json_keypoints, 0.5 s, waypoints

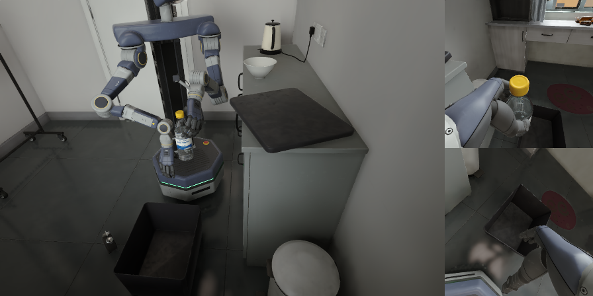R 409 -172 514, -32 20 -93, 79 -48 -37, 96, tips 15 -12 123, 21 106 124, 4 106 125, -13 107 122, -28 104 102. L 579 -139 827, 0 -59 -81, -100 0 0, 55, tips 15 -15 124, 20 -84 126, 4 -85 125, -12 -80 121, -28 -83 109. Camera 1431 -327 1353, -74 32 -59, 42 91 -4
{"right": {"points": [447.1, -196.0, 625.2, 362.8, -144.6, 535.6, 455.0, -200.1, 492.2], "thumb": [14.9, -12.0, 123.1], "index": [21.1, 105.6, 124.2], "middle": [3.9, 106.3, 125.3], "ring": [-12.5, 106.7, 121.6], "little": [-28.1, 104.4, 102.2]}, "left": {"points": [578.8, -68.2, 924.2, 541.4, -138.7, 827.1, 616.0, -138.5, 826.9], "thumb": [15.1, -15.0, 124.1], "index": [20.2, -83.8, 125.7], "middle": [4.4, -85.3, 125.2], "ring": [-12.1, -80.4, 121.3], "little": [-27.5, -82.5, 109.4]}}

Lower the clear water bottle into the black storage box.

{"right": {"points": [447.2, -196.3, 506.9, 363.0, -145.0, 417.2, 455.1, -200.6, 373.9]}, "left": {"points": [578.0, -67.9, 807.0, 548.1, -138.2, 709.8, 607.7, -138.1, 709.7], "thumb": [16.2, -35.0, 120.2], "index": [19.9, -72.8, 125.1], "middle": [4.2, -79.1, 124.4], "ring": [-11.6, -77.4, 120.9], "little": [-27.6, -82.8, 109.4]}}
